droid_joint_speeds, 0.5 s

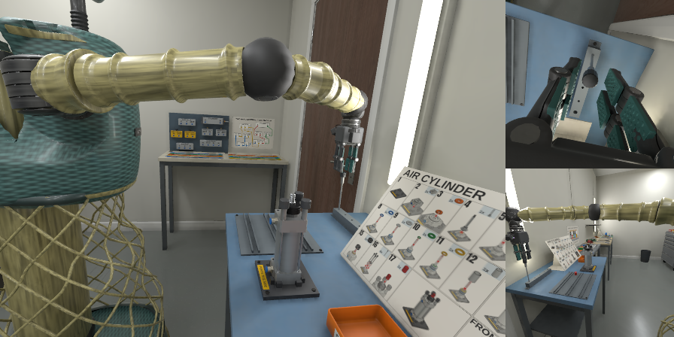R joints 97 22 81 64 99 86 -47, 945 -83 210, 0 1 -100, 100 -2 0, 33. Torso joints 716. Base. Camera 471 -862 376, 16 96 -22, 99 -15 6

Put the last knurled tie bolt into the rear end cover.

[-0.03, 0.00, -0.01, 0.00, -0.01, -0.03, 0.00, 0.71, 0.000, 0.000, 0.000, 0.000]
